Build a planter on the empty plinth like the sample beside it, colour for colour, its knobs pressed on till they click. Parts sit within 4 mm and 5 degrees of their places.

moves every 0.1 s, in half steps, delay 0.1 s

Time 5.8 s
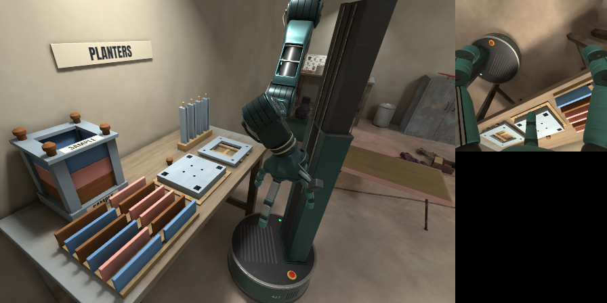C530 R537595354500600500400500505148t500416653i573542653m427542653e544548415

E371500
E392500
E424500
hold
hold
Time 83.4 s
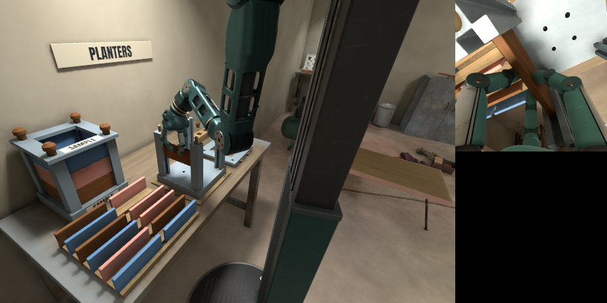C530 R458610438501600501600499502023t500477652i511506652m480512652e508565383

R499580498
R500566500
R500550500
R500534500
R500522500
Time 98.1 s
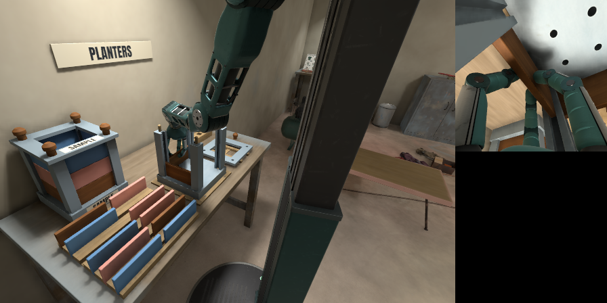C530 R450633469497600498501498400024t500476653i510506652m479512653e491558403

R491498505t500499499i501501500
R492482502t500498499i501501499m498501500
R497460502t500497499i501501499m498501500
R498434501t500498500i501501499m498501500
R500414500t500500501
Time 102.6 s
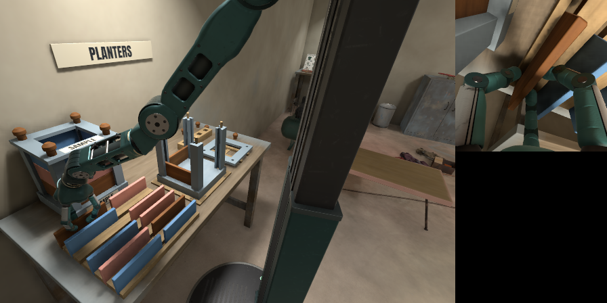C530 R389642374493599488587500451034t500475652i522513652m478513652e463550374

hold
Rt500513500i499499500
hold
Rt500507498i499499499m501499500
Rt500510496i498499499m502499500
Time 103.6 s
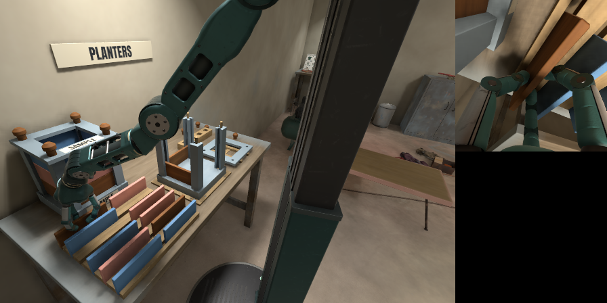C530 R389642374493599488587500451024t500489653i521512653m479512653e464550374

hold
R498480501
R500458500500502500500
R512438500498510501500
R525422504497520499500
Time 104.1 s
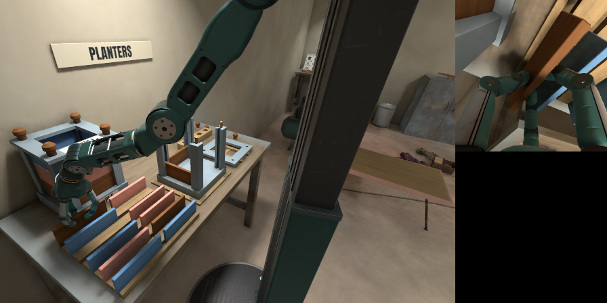C530 R389636374493599488586500449023t500489652i521512653m479512652e467552375

R544414523500528496500
R556414544504536495500
R562422558504538495500
R565426566504536495500
R565428571502534496500
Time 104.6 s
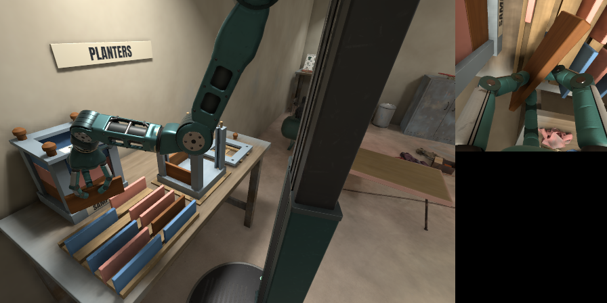C530 R403614384492599491568499426023t500489652i521512653m479512652e484560376

R564432574502534496500
R564434576502534496500
R565434578502534499500
R566436580503532501500
R566436580503532501500
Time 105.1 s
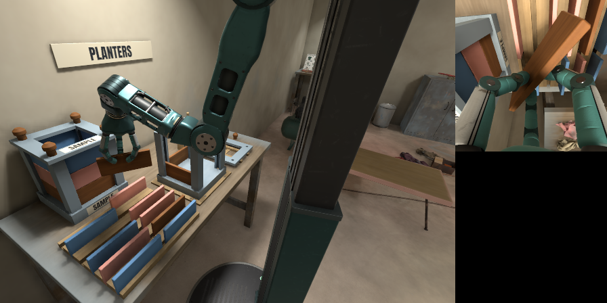C530 R420595405491599495541499409023t500489652i521512653m479512652e493563379

R566438580501534502500
R567440581500534504500
R567442581500534504500
R568444583501534506500
R567448586500534507500
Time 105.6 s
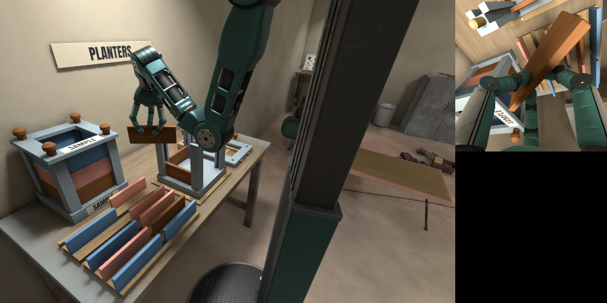C530 R439579426485599499511500401023t500489652i521512653m479512652e495563384

R569454589500536507500
R571468593500536504500
R571484593501536502500
R571502593499538498500
R569516594499538494500
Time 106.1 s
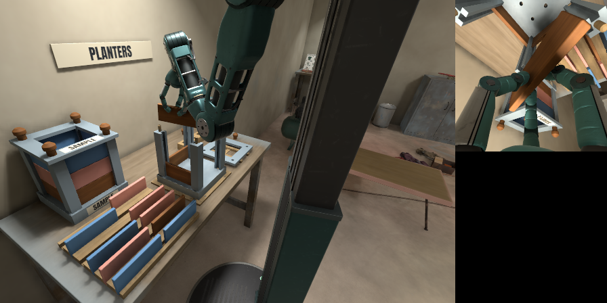C530 R458570451480598504478499402023t500489652i521512653m479512652e495561395

R564526590499534491500
R560530586499528491500
R552528572500522493500
R539520558502516496500
R527510547502508499500
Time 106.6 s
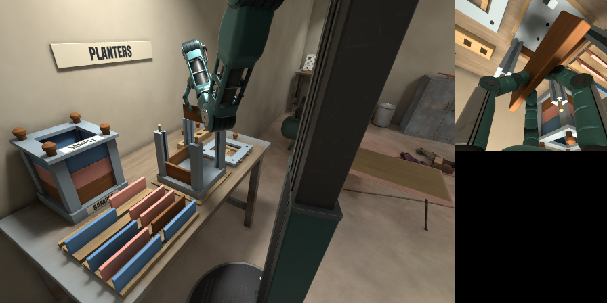C530 R474577473487599506453499412023t500489652i521512653m479512652e497559405

R520502534
R511500519
hold
hold
hold
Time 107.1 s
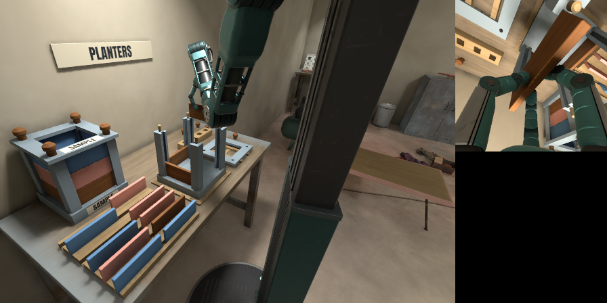C530 R478578479487599507451500413023t500489652i521512653m479512652e498557409

hold
hold
R499500498498500501500
R498504497497500502500
R499506498
R500510500
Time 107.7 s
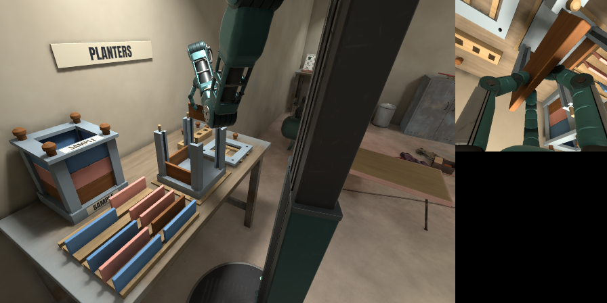C530 R478579479487599506451498413023t500489652i521512653m479512652e498557409

R500510500
R500510500
R499512498
R501510497
hold
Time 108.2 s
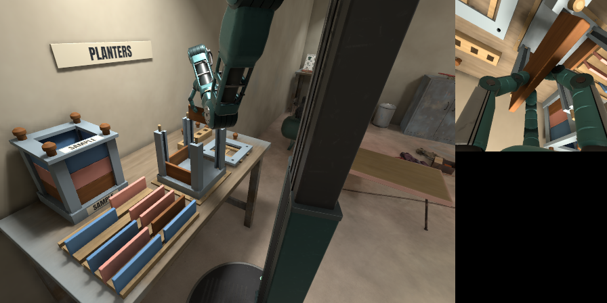C530 R477582479487599505451498413023t500489652i521512653m479512652e499558408

R500500500
hold
hold
R501520502
R501542502
R501564502
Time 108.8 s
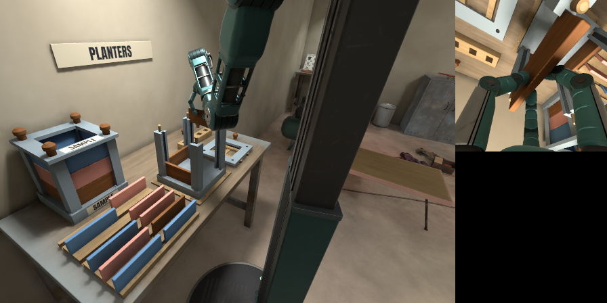C530 R478586479487599505451498413023t500489652i521512653m479512652e499558407

R500576500
R500584500
R500588500
R502588499
R502588499
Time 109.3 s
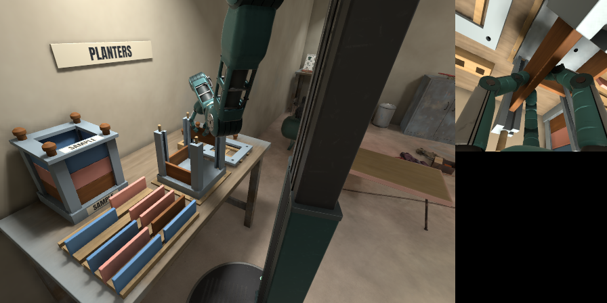C530 R478608479487599505451498413023t500489652i521512653m479512652e502561401

R500586500
R499580498
R499564498
R500550500
R500534500
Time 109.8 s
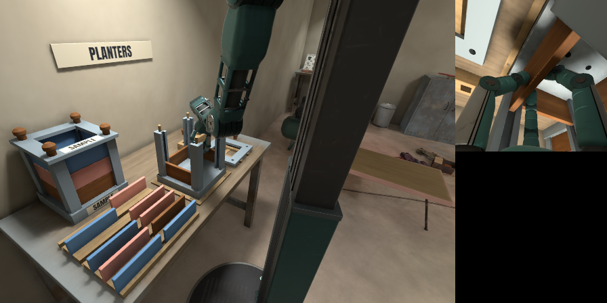C530 R478629479487599505451498413023t500489652i521512653m479512652e502561400

R500522500
R500510500
hold
hold
Rt500501500i499500500m501500500
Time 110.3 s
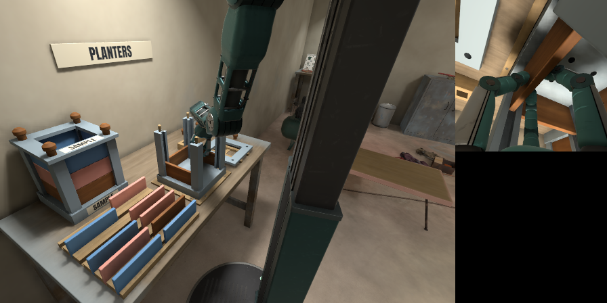C530 R478633479487599505451498413023t500489652i521512653m479512652e502561401

R499502498t500500501
R497504495t500499500i501501500m499500500
R495500491t500500499i502501500m498501500
R498482492t500499499i503502500m497502500
R498460497t500499499i503502500m497502500
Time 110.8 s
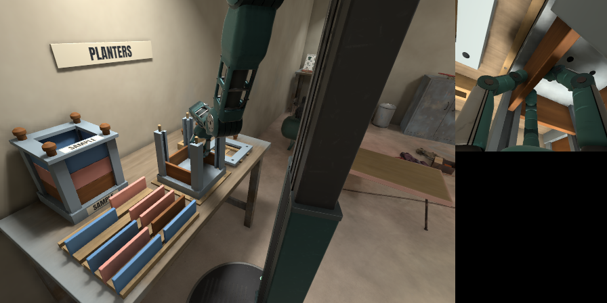C530 R477632478487599505451498413028t500485653i522513653m478513652e502561401

R499434498t500492499i504502500m496502500
R499416498t500489499i501501500m498501500
R498402497t500491500i499499500m501500500
R493402488496500498500t500497500i497498500m502499500
R475422454496498493500m503498500
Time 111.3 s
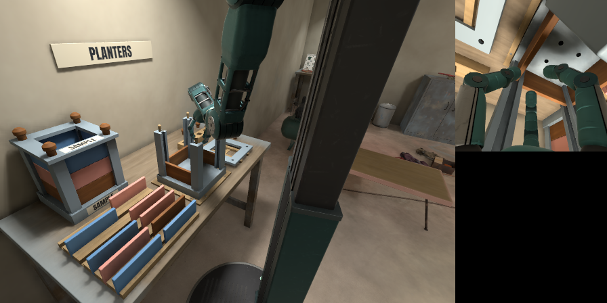C530 R477611477487599506451498413039t500474652i524514653m475514652e503561398

R457448419496496489500
R447468399495496487500
R446478393495494487500
R445486391495492487500
R445496391496492489500
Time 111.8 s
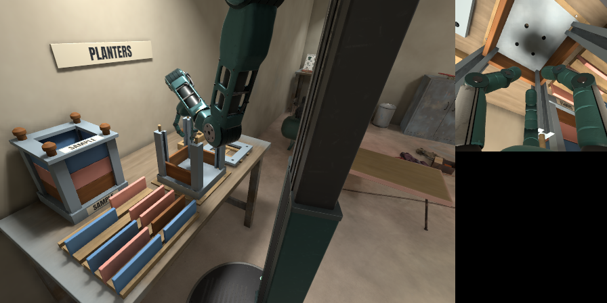C530 R465599453497600502455500411035t500475652i522513653m478513652e500563391

R452512391497490490500
R464528391495486491500
R474542390497482495500
R484552391498478497500
R495560394498474501500
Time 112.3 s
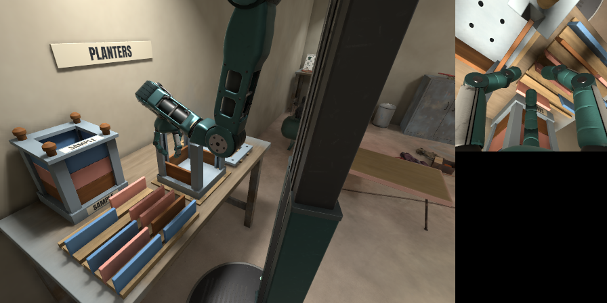C530 R455605423505600500467502406035t500475652i522513653m478513652e503564381

R500566398499472503500
R505572402498470504500
R507574410497470506500
R507570426497474506500
R506562443497478506500
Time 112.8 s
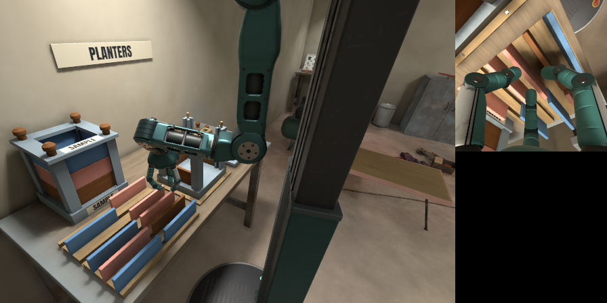C530 R456623397502600501493501400035t500475652i522513653m478513652e518565376

R502552468498486504500
R502542487
R500524496
hold
hold
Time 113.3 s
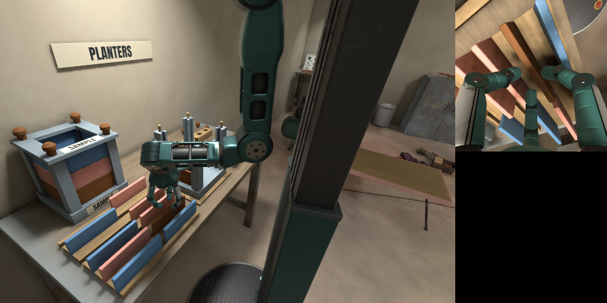C530 R456634391500600500501500400035t500475652i522513653m478513652e521565377

hold
R500516500
R498532501
R500534500
R503530501
R505520497
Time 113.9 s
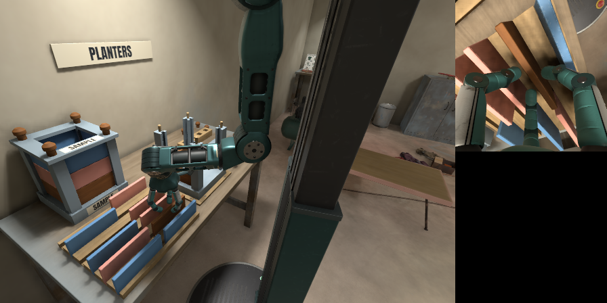C530 R456639391500600500501500400035t500475652i522513653m478513652e520565376

R507510496
R505504497
hold
hold
Rt500502500i492495500m502499500
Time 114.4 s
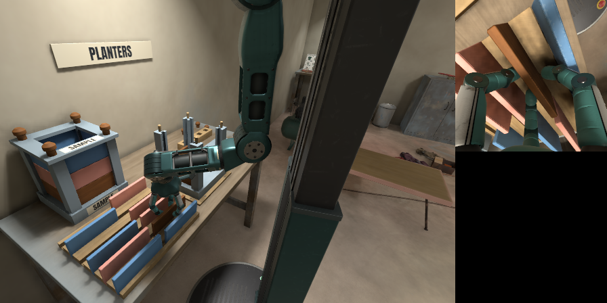C530 R457642390500600500501500400034t500475652i522513653m478513652e520565377

Ri488493498
Rt500501500i488493497
Ri487492495
Ri487492495
Ri487492494
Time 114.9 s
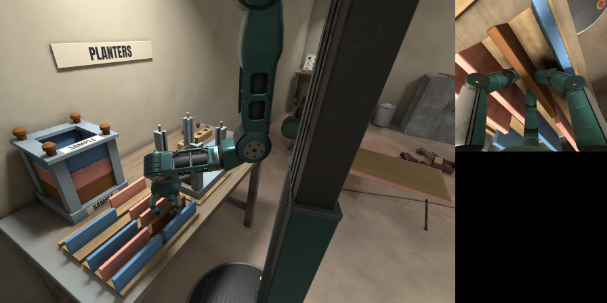C530 R457642390500600500501500400025t500476652i512507651m479512653e520565377

Rt500501500i486492493m502499500
Rt500502500
Rt500503500m504498499
Rt500504499m505497498
Rt500505499
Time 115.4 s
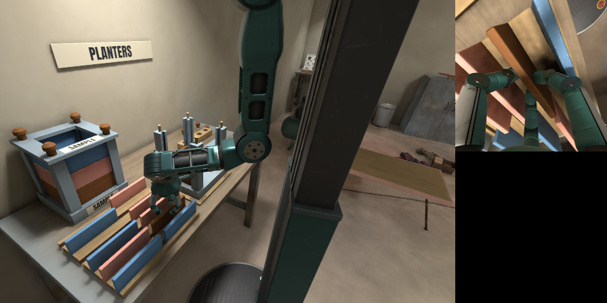C530 R457642390500600500501500400024t500476653i510506652m479512653e520565377

hold
R500498500
R500482500
R501460502
R500438504502498499500
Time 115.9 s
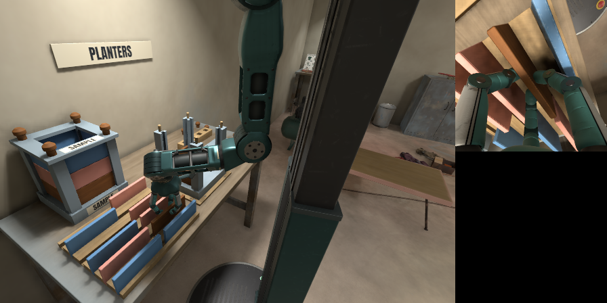C530 R457641390500600500501500400023t500476653i510506652m479512653e521565377

R501420509503498498500
R501402518505496497500
R499392526506492494500
R499390533506490494500
R498392540504490495500
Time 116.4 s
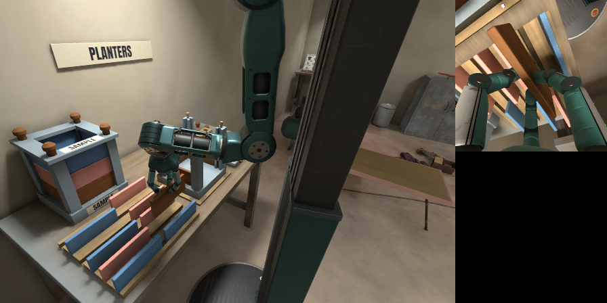C530 R457617394502600503505503400023t500476653i510506652m479512653e523564376

R499396549501488495500
R501398557501488497500
R509406567501490497500
R519414575498494497500
R530426582496498498500
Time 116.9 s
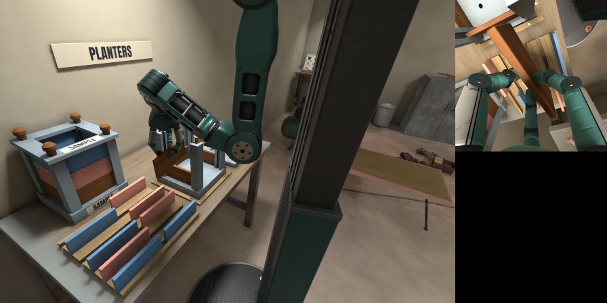C530 R458589408505600505515504401023t500476653i510506652m479512653e514565376

R541438590496502498500
R550452593496504500500
R556462595496506505500
R566468593495506508500
R576476585496508509500
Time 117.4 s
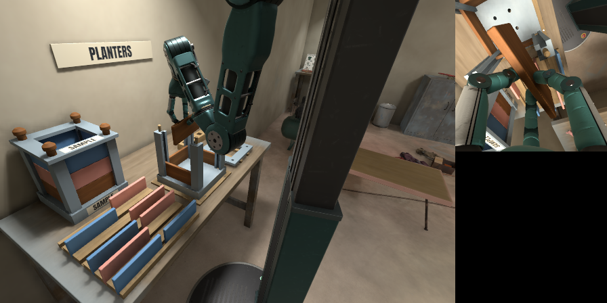C530 R470573433503600500513499401023t500476653i510506652m479512653e503564385

R584494555497510502500
R587514525497512495500
R562534503502512496500
R531544493508510502500
R498532501508506502500
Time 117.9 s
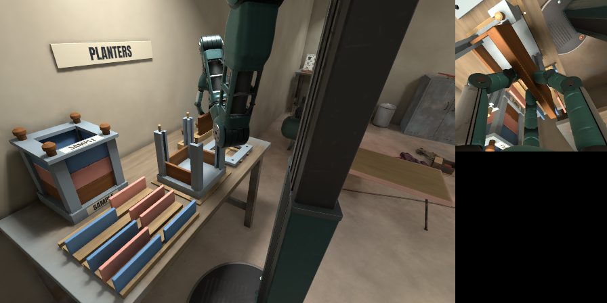C530 R490574446501600496504496400023t500476653i510506652m479512653e507564388

R478512510
R479502512
hold
hold
hold
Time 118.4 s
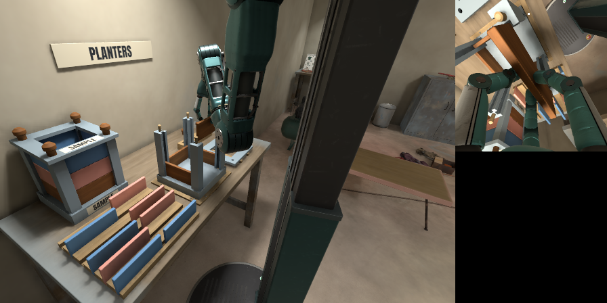C530 R488578447500600500501500400023t500476653i510506652m479512653e509565385

hold
hold
hold
R500500500
hold
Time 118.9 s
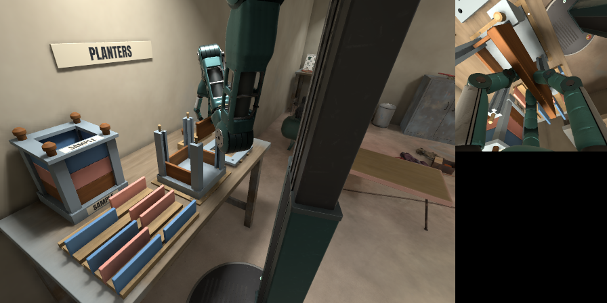C530 R488578447500600500501500400023t500476653i510506652m479512653e509565385

hold
R502498499
R503500501
R502504503
R501508502
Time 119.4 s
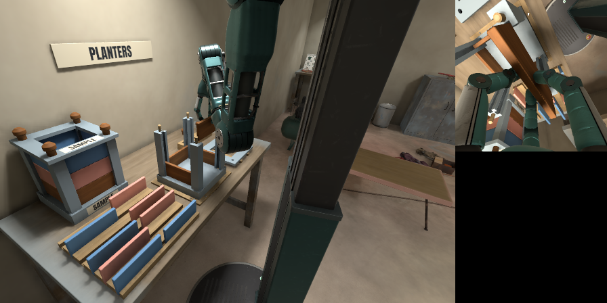C530 R488578447500600500501500400023t500476653i510506652m479512653e509565384

R500510500
R500510500
R500510500
R500510500
R500508500
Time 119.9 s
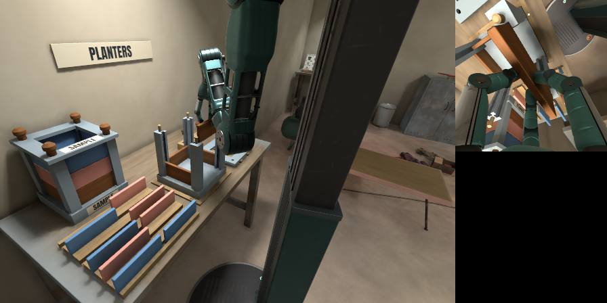C530 R489581447500600500501500400023t500476653i510506652m479512653e510565383

hold
hold
hold
R500518500
R500542500
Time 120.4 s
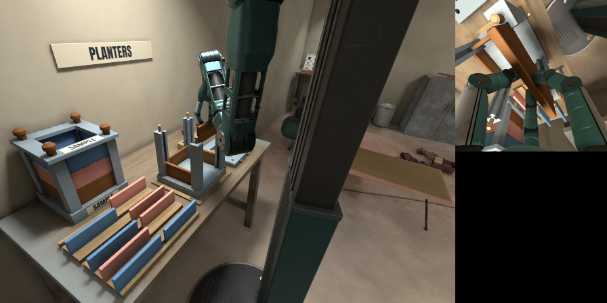C530 R488582447500600500501500400023t500476653i510506652m479512653e510565382

R501564497
R502578499
R500586500
R500586500
R500588500
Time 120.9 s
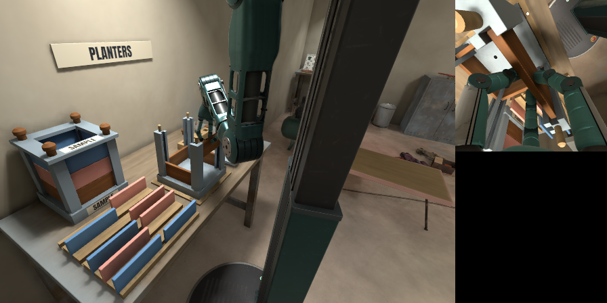C530 R489602447500600499501499400023t500476653i510506652m479512653e514565373

R500588500
R500584500
R502580499
R502566499
R500550500
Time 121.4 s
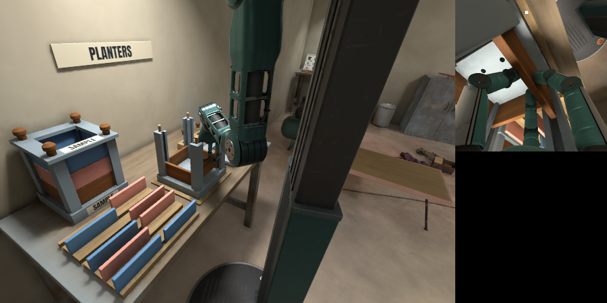C530 R489626447500600499501499400023t500476653i510506652m479512653e516565369

R500534500
R500522500
R500510500
hold
hold
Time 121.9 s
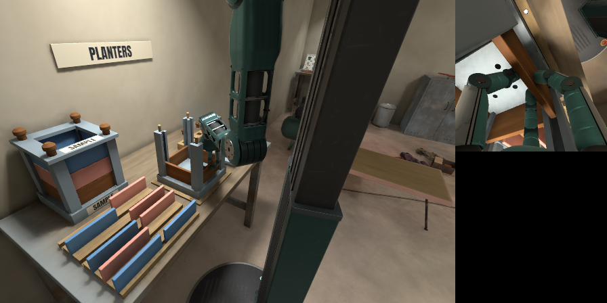C530 R489632447500600500501500400023t500477653i510506652m479512653e515565370

R500502500t500500499i493496497m501500500
Rt500501500i499500500
R497502502t500499500i501500500m499501500
R493498504t500498500i501501500m498501500
R493482504t500497500i501501499m497501500
R495458503t500497500i501501499m497502500
R498434501t500497500i502501499
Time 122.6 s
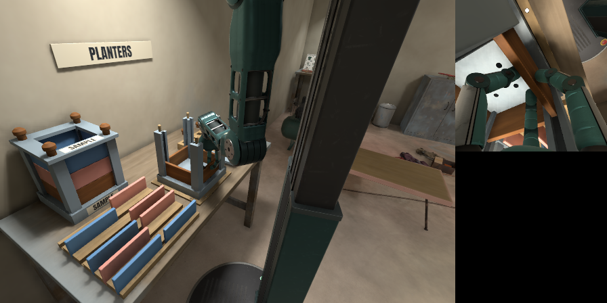C530 R488631448500600500501500400028t500474653i514508653m477513653e515565370

R497414499500498500500t500499500m499500500
R493404500500496500500t500501500i507504500m502499500
R481402500499492498500t500502499i507504500
R443420494496478493500
R406444486494462490500
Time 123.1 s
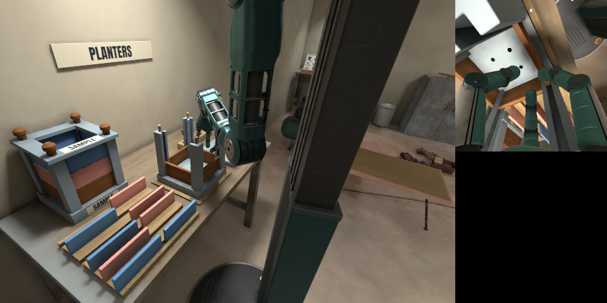C530 R486608448500600501505501400034t500473653i519511652m477513653e515565372

R390462472492454491500t500501500
R391474453493454492500
R405488429495456496500
R425500407496462500500
R444510396494468506500
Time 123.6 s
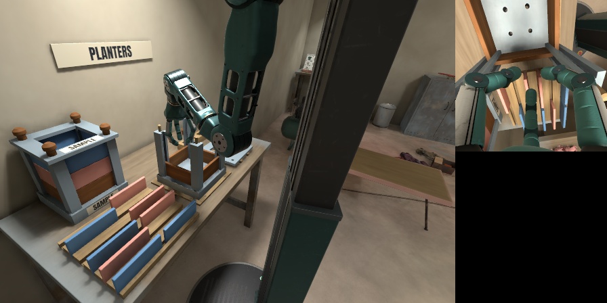C530 R459598437509600498543494410034t500475653i522513652m478513653e507565381

R456520389493474509500
R465530389492478510500
R471536387492478510500
R472540386492480510500
R475542387490482511500
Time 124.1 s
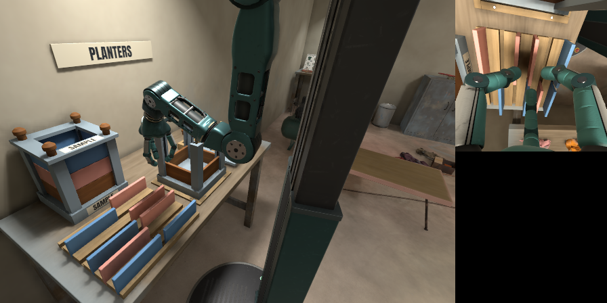C530 R447603407504600495565494424034t500475653i522513652m478513653e515565375

R478542388488482512500
R480544387489482513500
R481546388489482513500
R481546388489482513500
R480548391489482513500
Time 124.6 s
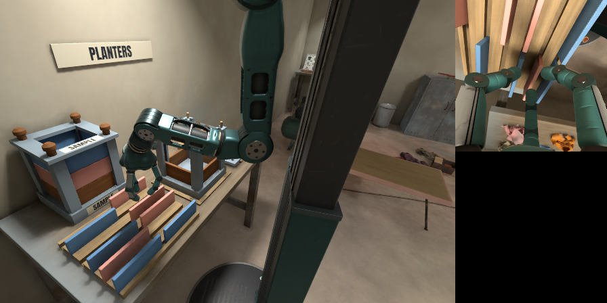C530 R440614376496599487578495437034t500475653i522513652m478513653e522565377

R482550395488482514500
R485550411488486512500
R488548433490490511500
R494546459492494507500
R500538484
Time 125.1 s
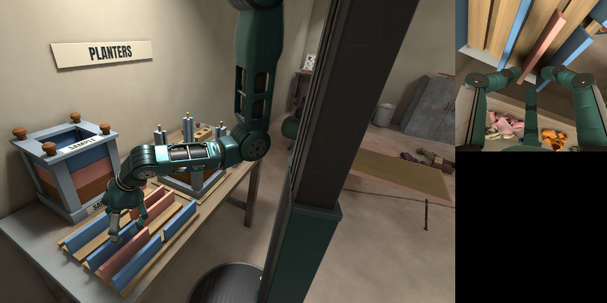C530 R435627350488597478586499450034t500475653i522513652m478513653e519565379

R500522496498498501500
R500508500
hold
hold
hold
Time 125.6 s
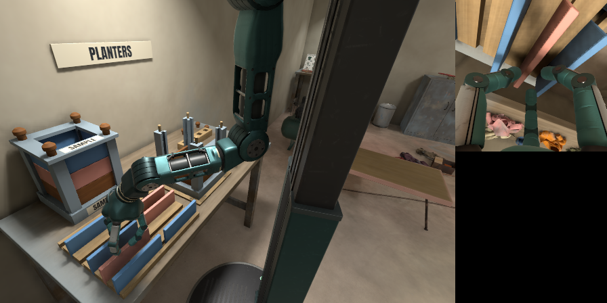C530 R435633348487596476587500451034t500475653i522513652m478513653e518565378

hold
R498500501
hold
hold
R501500502
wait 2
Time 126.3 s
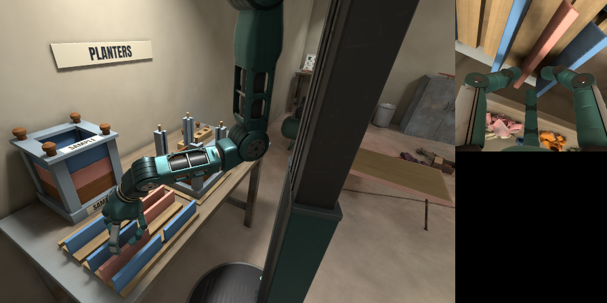C530 R435633348487596476587500451034t500475653i522513652m478513653e518565378

R500518500
R500538500
R500542500
R498536501
R495524503
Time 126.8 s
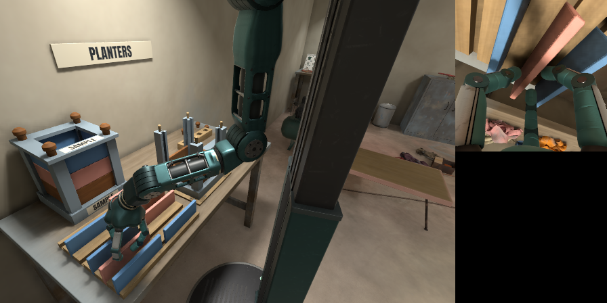C530 R435640348487596476587500451034t500475653i522513652m478513653e517565378

R493512504
hold
hold
R500500500
hold
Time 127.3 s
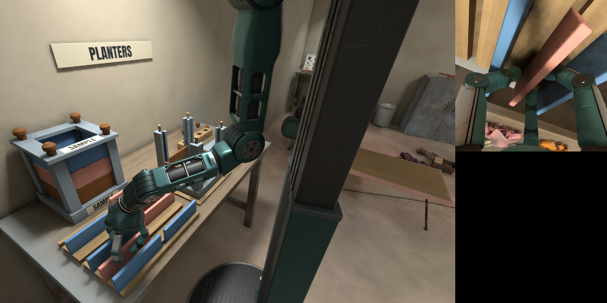C530 R434642349487596476587500451034t500475653i522513652m478513653e515565377

Rt500510500i499499500m502499499
Rt500514500
Rt500513500
hold
Rt500507499i499499500m501499500
